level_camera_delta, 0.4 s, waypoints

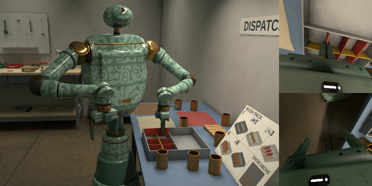R -158 478 1088, 0 100 0, 84 0 54, 110. L 143 560 1350, 0 100 0, 11 0 -99, 2. Base. Camera 634, 0 24 97, 100 -1 0

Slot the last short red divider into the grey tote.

R500500500500500500500 L500511500500501501498 B500500499
